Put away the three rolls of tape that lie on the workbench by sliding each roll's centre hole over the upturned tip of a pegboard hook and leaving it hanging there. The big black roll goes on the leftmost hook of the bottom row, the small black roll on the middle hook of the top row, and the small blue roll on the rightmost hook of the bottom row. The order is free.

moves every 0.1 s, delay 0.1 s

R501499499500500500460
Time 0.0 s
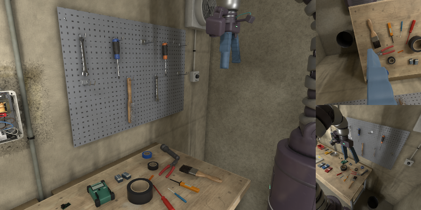C515 R572514456501600500431501427116e620439426

R497503499500500500460
R492510497500500500460
R485520495500501500460
R477529494500501501464
R472536492
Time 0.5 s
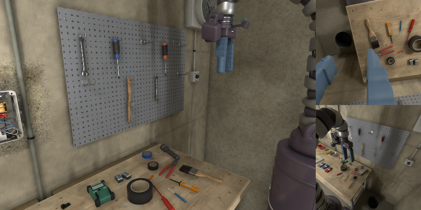C515 R565523455501600499431501428049e614442427

R470539491501501501500
R468540491
R468541490500501501500
R467542491500501502500
R467542491
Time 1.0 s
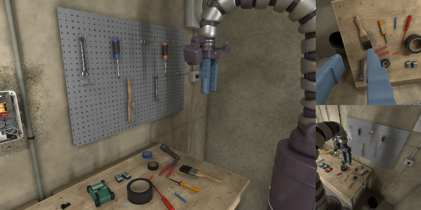C515 R549544451503600499430501429047e601449427

R468540491501501502500
R468541491500501502500
R469541491500501502500
R469541491
R468542491500501502500
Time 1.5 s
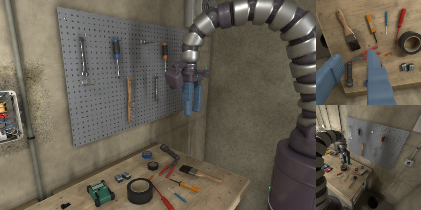C515 R531567447502600500429502430047e581460428

R468541492500502503500
R468542492
R469540491501501502500
R467542492501501502500
R467541492
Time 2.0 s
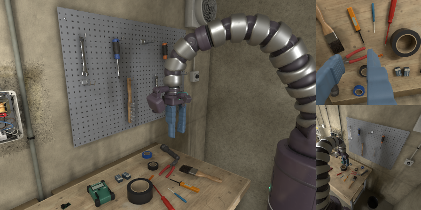C515 R512593442502600500427502432047e558481428

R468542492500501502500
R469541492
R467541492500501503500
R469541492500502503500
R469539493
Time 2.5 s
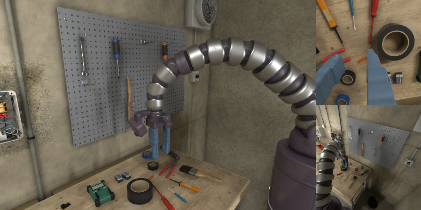C515 R496614438502600500426502433047e543498428

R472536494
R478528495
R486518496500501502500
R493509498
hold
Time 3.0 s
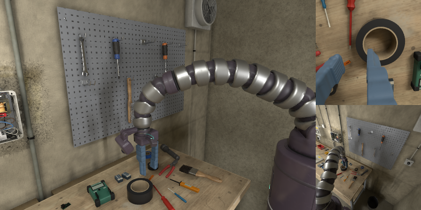C515 R483630435501600500425501434047e532518429

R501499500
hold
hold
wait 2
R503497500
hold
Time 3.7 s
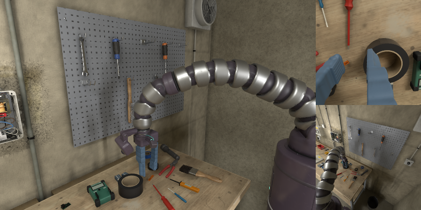C515 R483630435500600500425500434047e532518429

R502497500
hold
hold
R495500506
R487503512
R481508515
